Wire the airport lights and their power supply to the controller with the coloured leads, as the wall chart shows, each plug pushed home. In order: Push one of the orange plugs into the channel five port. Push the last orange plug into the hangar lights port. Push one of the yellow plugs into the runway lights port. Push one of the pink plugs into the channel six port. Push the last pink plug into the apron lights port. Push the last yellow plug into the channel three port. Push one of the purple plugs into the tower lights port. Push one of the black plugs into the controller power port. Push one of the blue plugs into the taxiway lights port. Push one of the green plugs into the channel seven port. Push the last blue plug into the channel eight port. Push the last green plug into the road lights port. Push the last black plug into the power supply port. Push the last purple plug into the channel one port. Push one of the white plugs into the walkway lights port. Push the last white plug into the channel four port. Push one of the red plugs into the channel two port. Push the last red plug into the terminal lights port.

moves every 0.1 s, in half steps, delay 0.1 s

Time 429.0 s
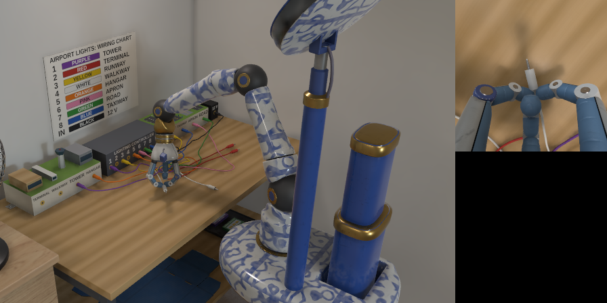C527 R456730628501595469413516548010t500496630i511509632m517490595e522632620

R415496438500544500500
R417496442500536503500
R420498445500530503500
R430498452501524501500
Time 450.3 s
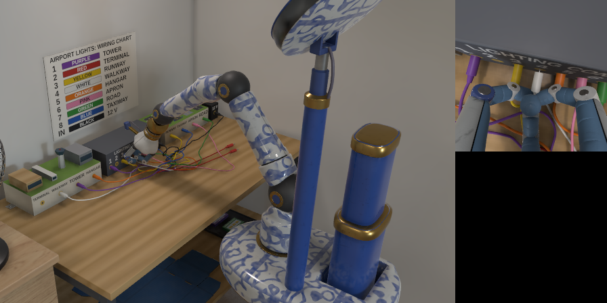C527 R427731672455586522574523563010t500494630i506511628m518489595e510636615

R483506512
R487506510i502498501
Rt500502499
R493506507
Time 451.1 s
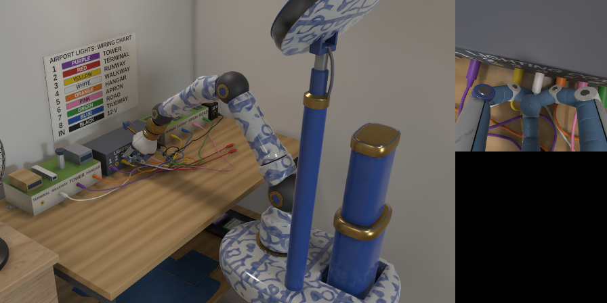C527 R426731672454586522574523564010t500495630i506512628m518489595e510636615

R508502497
R507502498i499498500
Ri498498498
Ri497498498
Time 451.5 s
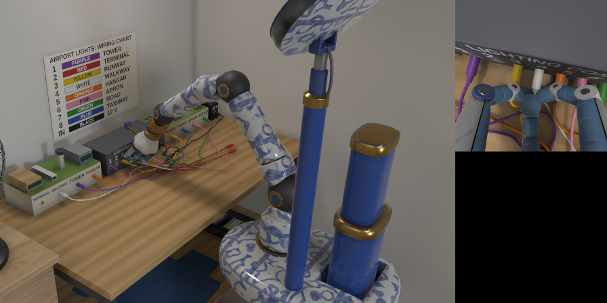C527 R427731672454586521574523564010t500495630i509511630m518489595e511636615

Ri496499497
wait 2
Rt500491503i502498503m483510529
R504498499t500484503i507499503m473516534
R515478493499498499500t500483503i508499504
R529456487499492496500t500491501i509499502m475515517
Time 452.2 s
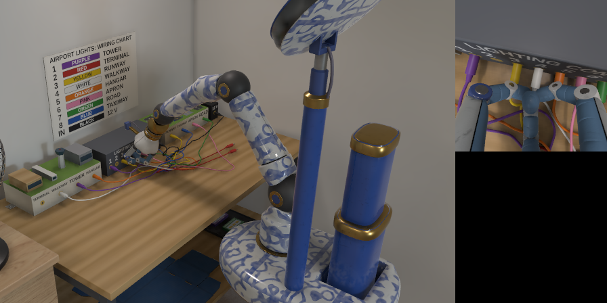C527 R428731672455587521574523564008t500488632i510509632m508495616e511635615

R556440485496472487500t500499500i504499501m481511510
R580436486491450478500t500504499i500500499m490506505
R596442493492430470500m498501501
R599452498494418469500
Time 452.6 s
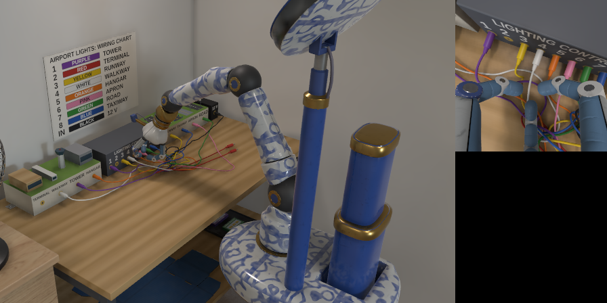C527 R439721669459591511563519576024t500480633i517509634m483510633e520630613

R591468510498412473500
R578482520501408482500
R564496529503406489500
R556504534501406493500
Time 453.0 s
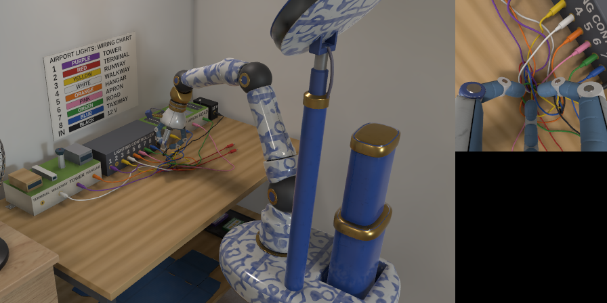C527 R458714670476597492511511599020t500482632i516509633m484509633e526630618

R553508534501406496500e511536555
R551508533501406499500e512534551
R551506533501406499500
R549508533503408497500
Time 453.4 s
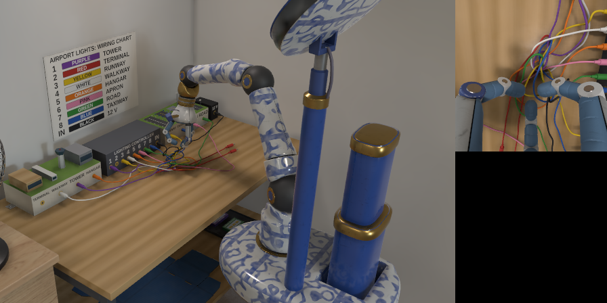C527 R469715676489598481447510584020t500482632i516509633m484509633e529636628

R550508532503408500500
R550508532503408500500
R550508529504406501500
R549508527504406501500
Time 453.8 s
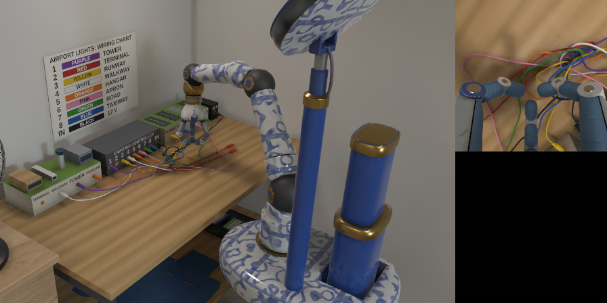C527 R480716683503598480406509533020t500482632i516509633m484509633e531641634

R549510527503408500500
R547514529501408499500
R543518530501408496500
R543520530501408493500
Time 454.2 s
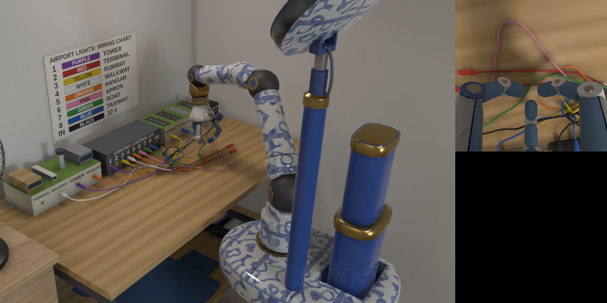C527 R491719689513598488406509467020t500482632i516509633m484509633e534641636

R542522529503408491500e521500507
R542524529503408491500
R542524529506408491500
R540524528507412493500
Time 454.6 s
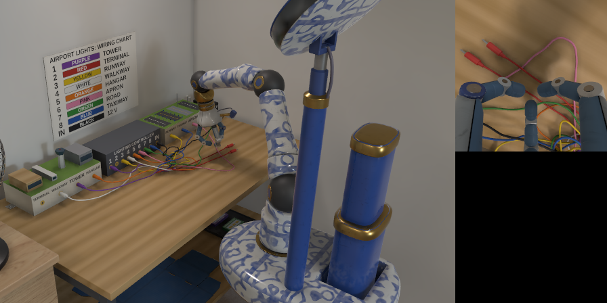C527 R500723696523597501447513416020t500482632i516509633m484509633e539641637

R537520525507422493500
R534518522506432494500
R527514518506446497500
R520510514506458500500
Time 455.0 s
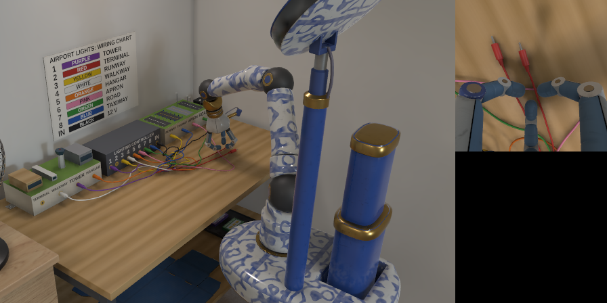C527 R508728702523596518502518402020t500482632i516509633m484509633e545638635

R511506508503476500500
hold
R500500500
hold
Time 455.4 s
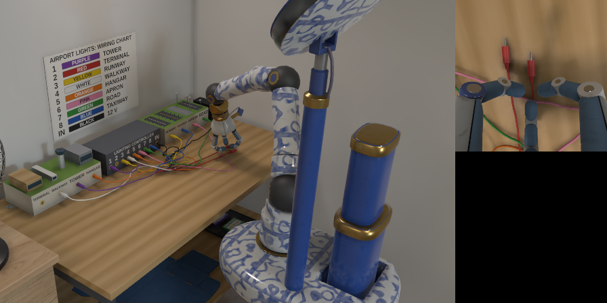C527 R510729704519595524522520404020t500482632i516509633m484509633e549637634

Rm508496502
Rm509495499
Rm513493490
Rm513492489
Rm512493488
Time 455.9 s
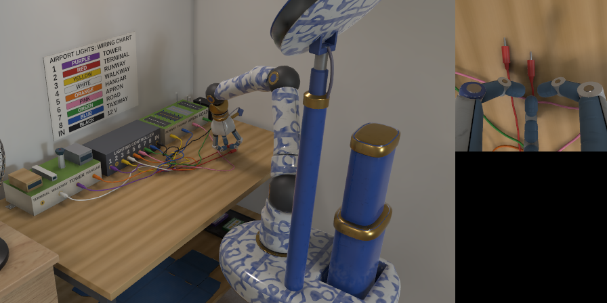C527 R510729704519595524521520404014t500482632i516509633m493504632e549637634

Rm510494487
Rm510494487
Rm509495486
Rm508496486
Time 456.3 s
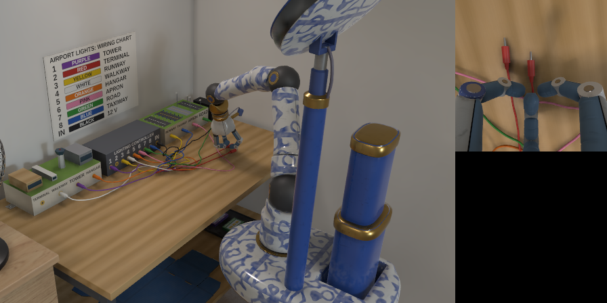C527 R510729704519595524521520404012t500482632i516509633m506497616e549637634

Rm507496486
Rm506496488
Rm505497491
Rm503498495
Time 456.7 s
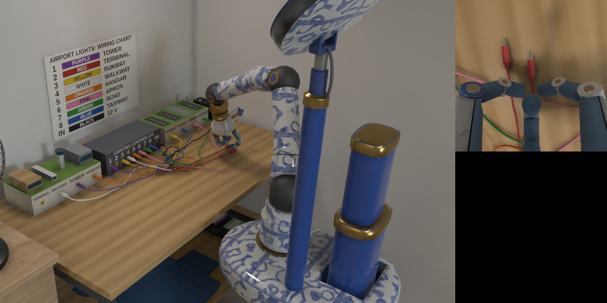C527 R510729704519595524521520404019t500482632i516509633m515492600e549637634

R500500500
R501508504500498500500
R506518508
R506524511500498500500
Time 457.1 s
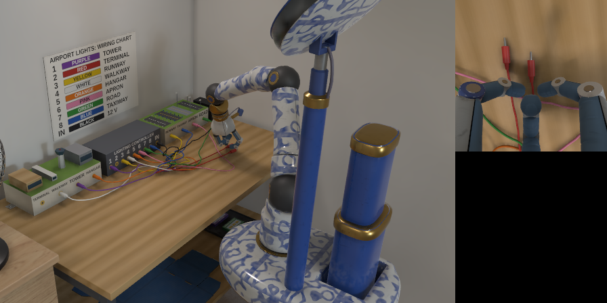C527 R510730704519595524522520404022t500482632i516509633m518490595e549637634

R503526508500498500500
R501524504
R501518501e506508508
R501510501
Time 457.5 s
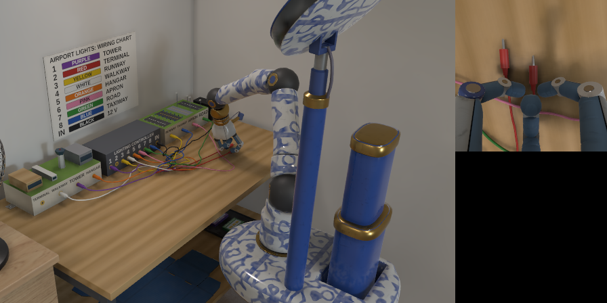C527 R511735706519595524523520405022t500482632i516509633m518490595e549640637

R501504501
hold
hold
R500500500
R500504500
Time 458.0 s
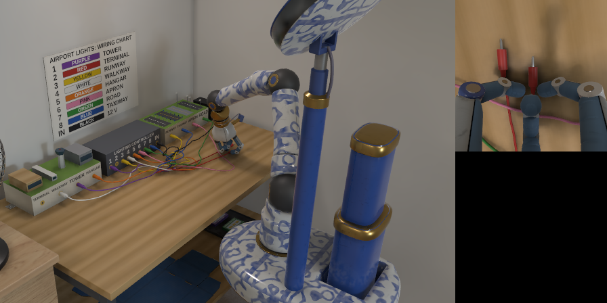C527 R511737706519595524523520405022t500482632i516509633m518490595e549640638

hold
R500504500
hold
R500504500
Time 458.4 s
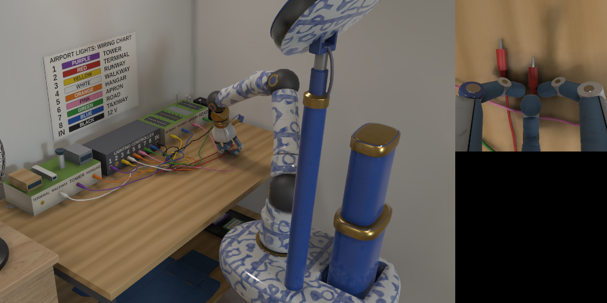C527 R511737706519595524523520405022t500482632i516509633m518490595e549641638

hold
R500504500
R500500500
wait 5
R500498500
hold
hold
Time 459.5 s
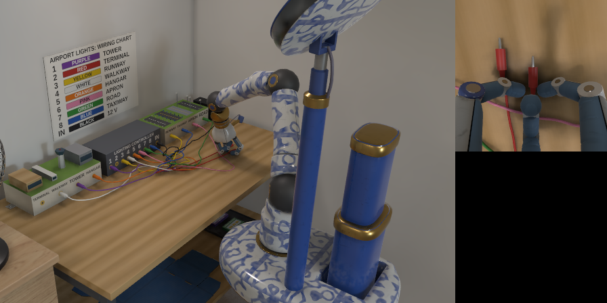C527 R511738706519595524523520405022t500482632i516509632m518490595e549641638

hold
Rt500502502i498499501
Ri497498498
Rt500505499i496498498
Rt500506497i496498497
Rt500506497
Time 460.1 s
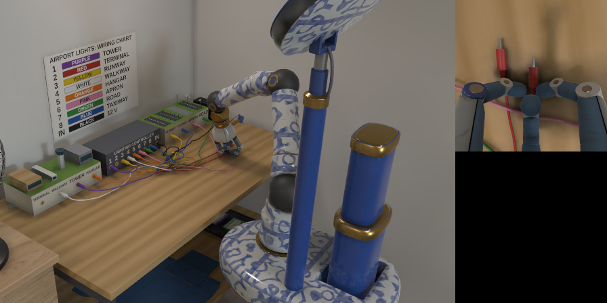C527 R511737706519595524523520405018t500485634i513508631m518490595e549641638

Rt500506497i497498499
Rt500505498i497498499
Rt500506497
Rt500506497
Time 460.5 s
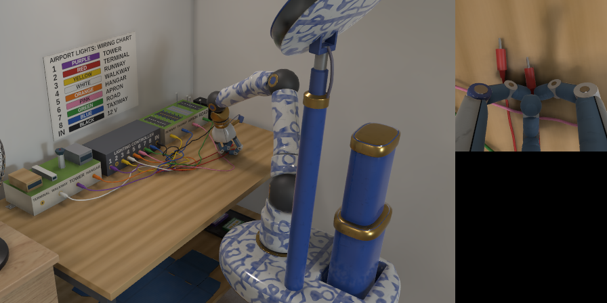C527 R511738706519595524523520405012t500491631i511507631m518490595e549641638

Rt500506497i498497499
hold
Rt500506497
R501498499
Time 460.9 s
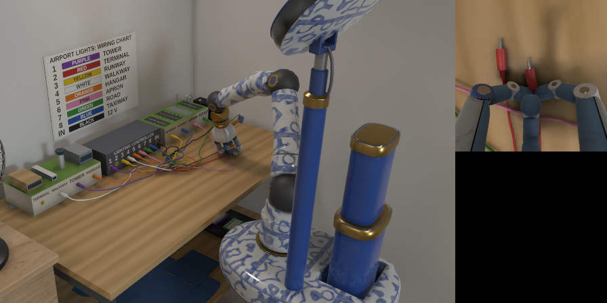C527 R511738706519595524523520405011t500494631i510508631m518490595e549641638

R511496494499508499500
R522494488496518496500
R532494478494530494500
R540494467494538494500
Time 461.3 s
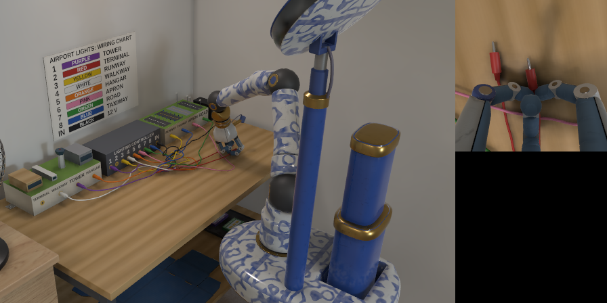C527 R514737705521595522517519403010t500495631i511508631m518490595e549640638

R546494455496546496500
R546496447497552497500
R539498440499552499500
R530500434499552499500
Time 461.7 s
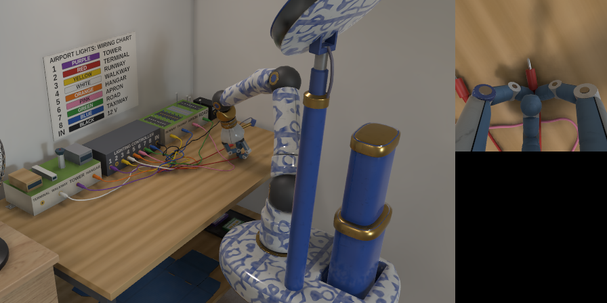C527 R523736696529595512487516402010t500495631i511508631m518490595e550637634

R523500430499550499500
R517500428499548499500
R509500425499546499500
R500500425497546500500
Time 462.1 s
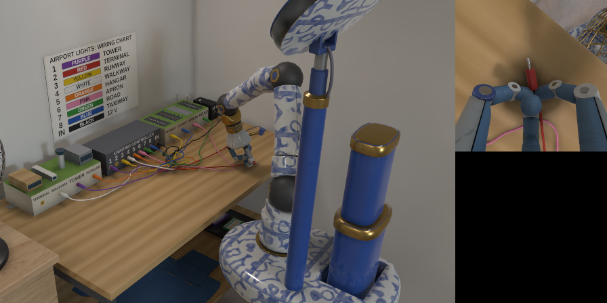C527 R528736681531595501453516413010t500495631i511508631m518490595e550631627

R487498427499544501500
R479498430499544501500
R471500433499544499500e493490485
R465500436497546500500
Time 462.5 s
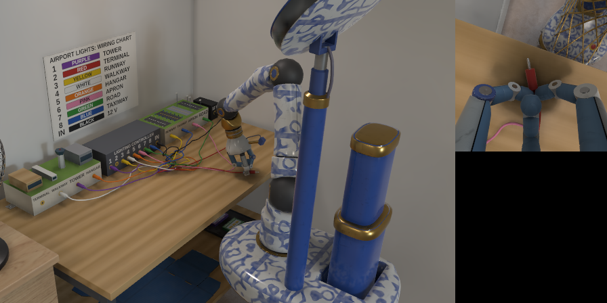C527 R526736666529595492428516432010t500495631i511508631m518490595e548627621

R458498437497546500500
R454496441497546500500
R451498447499544501500
R454498453499542501500
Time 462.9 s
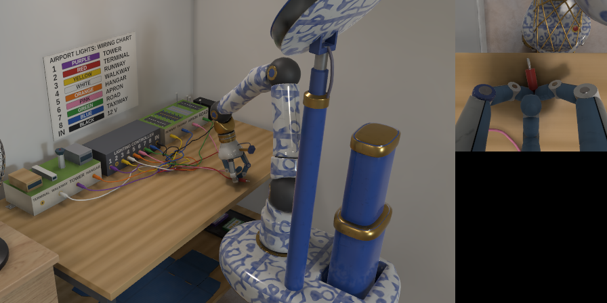C527 R518736653525595482410516459010t500495631i511508631m518490595e546625618

R460498458499536501500
R468498467497528500500
R480498481499516501500
R493498493500506500500
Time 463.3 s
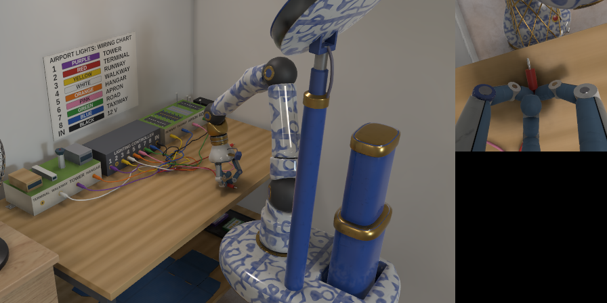C527 R509735644520595476403516484010t500495631i511508631m518490595e543624616

R499500499500502500500
R500500500
R497500500499502501500
R486498492500512500500
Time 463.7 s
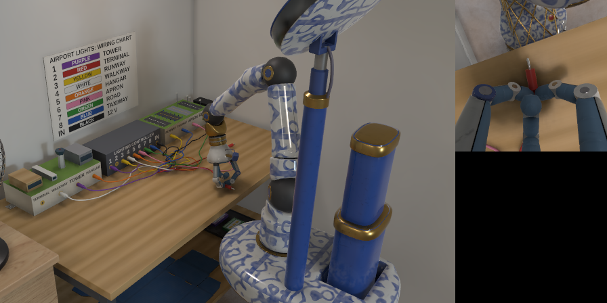C527 R508735643519595475402516487010t500495631i511508631m518490595e543624615

R470496482500526500500
R450494471500544500500
R436492463500558500500
R423488459500570500500
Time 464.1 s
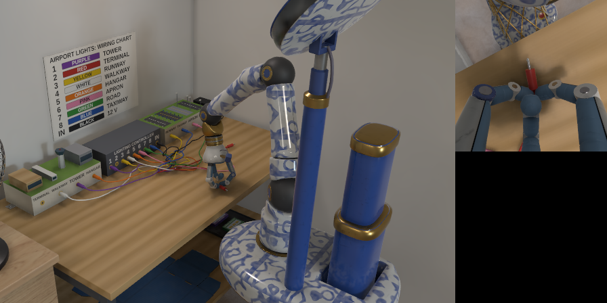C527 R502735639514595473401516505010t500495631i511508631m518490595e541624615

R414486459499578501500
R409486468499582501500
R408484475499584501500
R408484483500586500500
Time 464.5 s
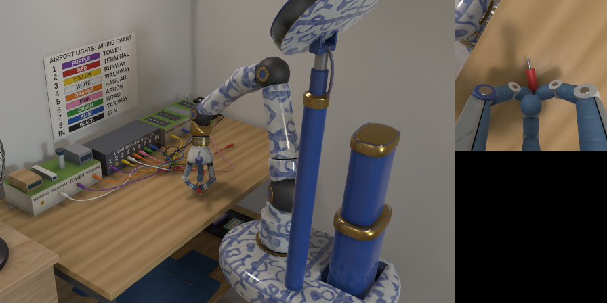C527 R485732631498595470418516554010t500495631i511509632m518490595e537623611

R409482487501586501500
R411482494500586503500
R415482501499586504500
R422484514499586504500
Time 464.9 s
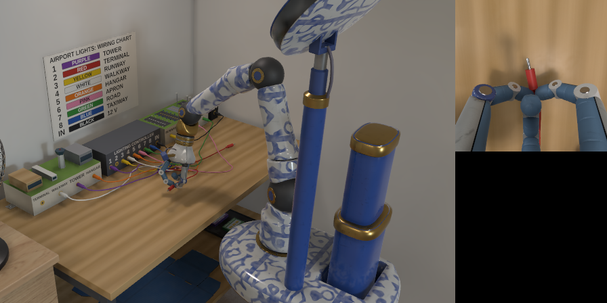C527 R465729629481595476464516592010t500495631i511509632m518490595e533622607

R428484522499586504500
R434484531500584506500
R436486538502584507500
R437488545502586507500
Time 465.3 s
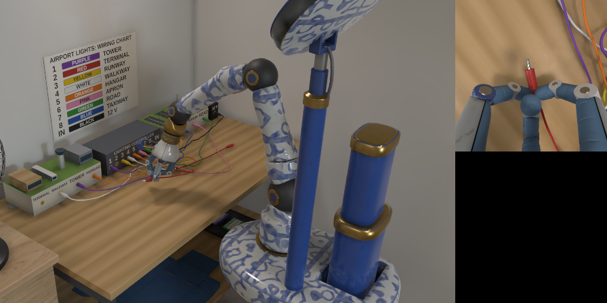C527 R449726633469595491523517596010t500495631i511509632m518490595e528622604

R436490549503584508500e460510487
R435496559504578510500
R435506568506570511500
R443520565507554510500
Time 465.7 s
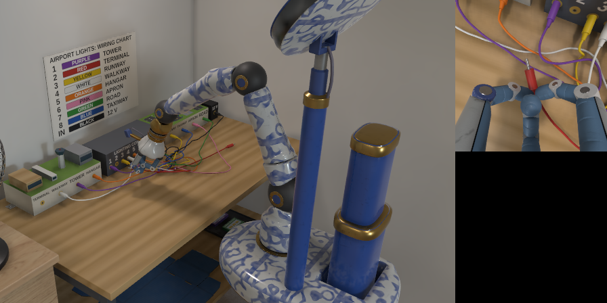C527 R436724644464593511571519568010t500495631i511509632m518490595e519625602

R456530555507536510500
R471536536507520507500
R483536520506508506500
R494524509
